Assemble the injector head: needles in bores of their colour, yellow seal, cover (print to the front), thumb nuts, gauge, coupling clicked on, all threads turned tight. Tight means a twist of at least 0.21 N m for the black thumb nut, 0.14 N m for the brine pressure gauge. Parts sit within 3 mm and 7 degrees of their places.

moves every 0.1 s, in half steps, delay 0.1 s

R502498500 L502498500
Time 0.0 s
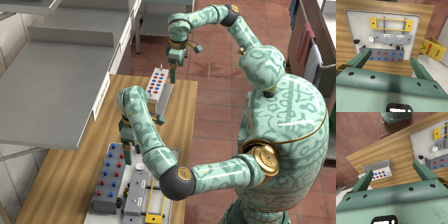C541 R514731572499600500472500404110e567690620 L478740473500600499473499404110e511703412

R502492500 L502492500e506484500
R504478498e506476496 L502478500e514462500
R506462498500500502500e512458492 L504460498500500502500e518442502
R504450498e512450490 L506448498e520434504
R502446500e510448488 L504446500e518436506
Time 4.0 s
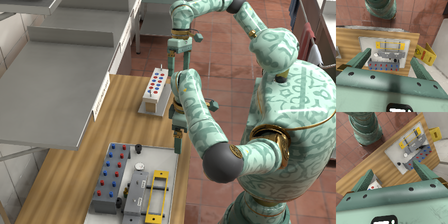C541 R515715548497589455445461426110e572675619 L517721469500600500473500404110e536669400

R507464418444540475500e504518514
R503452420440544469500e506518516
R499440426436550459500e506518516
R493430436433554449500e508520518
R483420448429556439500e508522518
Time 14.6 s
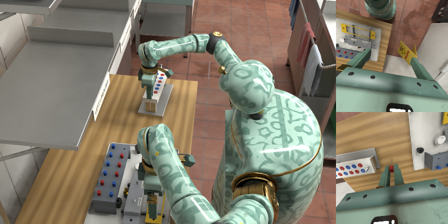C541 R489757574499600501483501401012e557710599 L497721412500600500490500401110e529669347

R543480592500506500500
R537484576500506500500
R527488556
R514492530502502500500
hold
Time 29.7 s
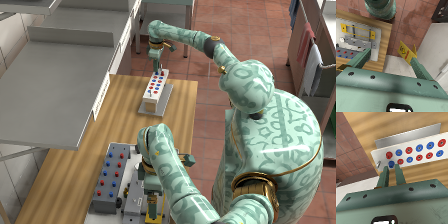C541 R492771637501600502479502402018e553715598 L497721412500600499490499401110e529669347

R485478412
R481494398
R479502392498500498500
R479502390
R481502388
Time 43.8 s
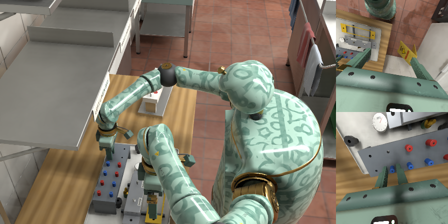C541 R451785509500600501489501401024e505720556 L497721412500600499490499401110e529669347

hold
hold
hold
R502494500
R502472500
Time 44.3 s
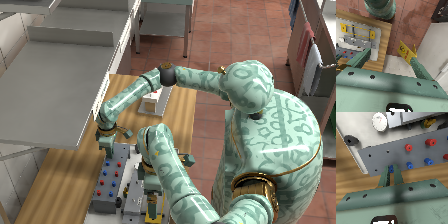C541 R451785509500600500489500401012e505720556 L497721412500600499490499401110e529669347

R500446500
R502426498
R504418500
R508428510
R516446524
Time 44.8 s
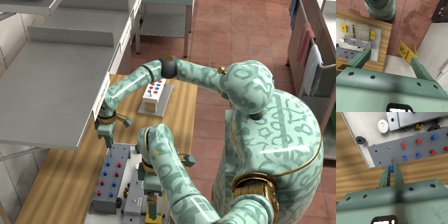C541 R451768509500600500489500401012e505712557 L497721412500600499490499401110e529669347

R531470552
R545488577
R553496591
R555498595
R555500595
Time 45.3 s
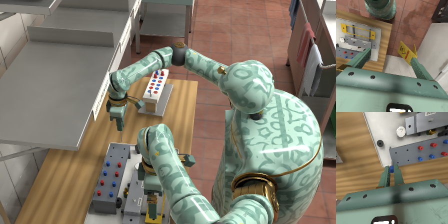C541 R463762530499600500489500401012e519707577 L497721412500600500490500401110e529669347

R555498593
R555496595
R555496595
R555494595502502500500
R553490595502504498500
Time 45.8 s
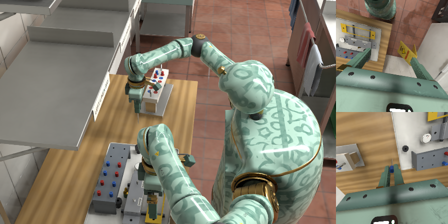C541 R476762553499600500489500401012e536708590 L497721412500600500490500401110e529669347

R551486597500506498500
R549482597500506498500
R549480595500508498500
R547480595502508498500
R545482597502506500500
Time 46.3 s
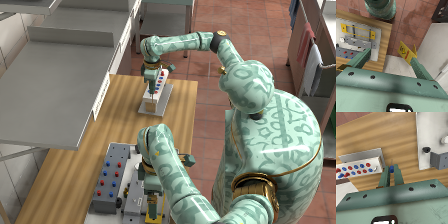C541 R492756581501600501482501402012e561710600 L497721412500600499490500401110e529669347

R539484600500506500500
R527488604
R513492606502504498500
R503496608502502500500
R495498608
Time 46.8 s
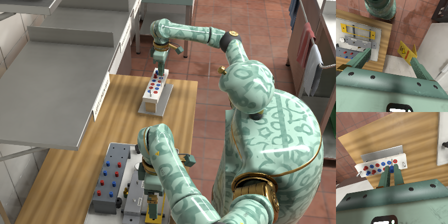C541 R498754610501600500479500402012e569710601 L497721412500600499490499401110e529669347

R493498602
R495500592
R495514562
R498526532
R498518512
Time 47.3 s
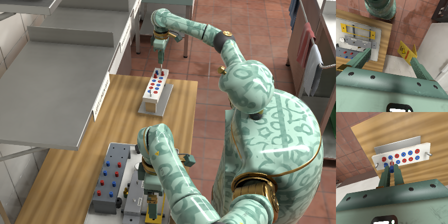C541 R498756630501600500479500402012e563711600 L497721412500600499490499401110e529669347

R498506502
hold
R500500498502500500500
hold
R502498500
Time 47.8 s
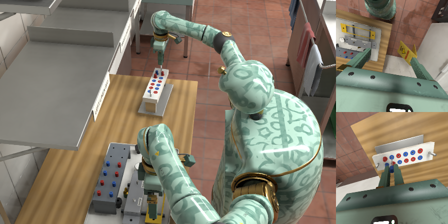C541 R498757630501600501479501402012e563711600 L497721412500600499490499401110e529669347

hold
R502504500
R502512500
R502516500
R502516500
R502518500
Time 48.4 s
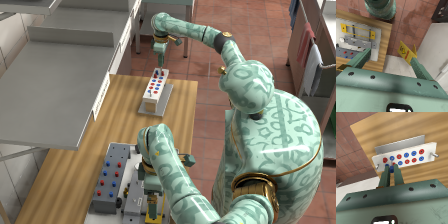C541 R498760630501600501479501402012e563711600 L497721412500600499490499401110e529669347

R502522500
R502532500
R500540500
R500544500
R500546500
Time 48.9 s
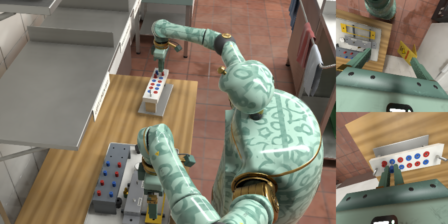C541 R498769630501600501479501402012e564713600 L497721412500600499490499401110e529669347

R502542500
R502536500
R500522500
R500506500
hold
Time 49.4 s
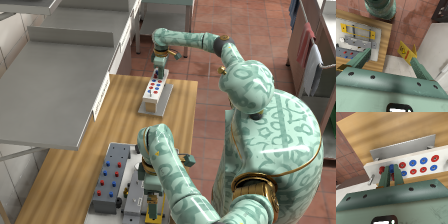C541 R498778630501600501479501402012e564715600 L497721412500600499490499401110e529669347

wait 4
R502498500
hold
hold
R500498500500502500506
hold
hold
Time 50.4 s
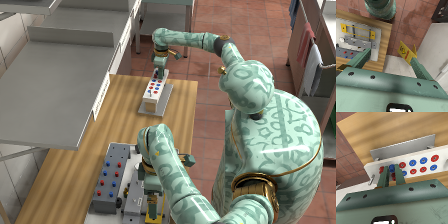C541 R498778630501600501478501402018e564715600 L497721412500600499490499401110e529669347

hold
R502496498
R500474498e506486500
R500450494
R494446468
R489458440500498500503
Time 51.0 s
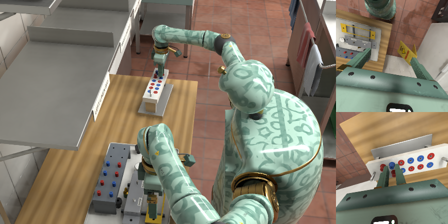C541 R498771629501600501478501402018e565713600 L497721412500600499490499401110e529669347

R483476418
R481492404
R481500396
R481502396
R481502396
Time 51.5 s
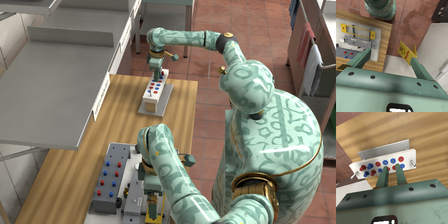C541 R493767605500600502479502402021e565712600 L497721412500600499490499401110e529669347

R479504396498500498503
R477506398
R473508398498498500500
R473510398498496500500e448494485
R473510400498496500500
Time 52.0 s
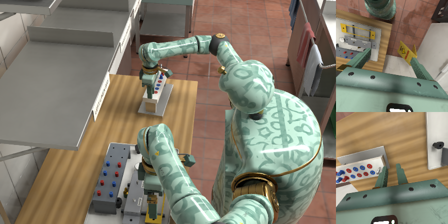C541 R486768580501600502479502402024e556712598 L497721412500600499490499401110e529669347

R473508402500496500500
R473510400500496500500
R471510400
R471510400498496500500
R473510402
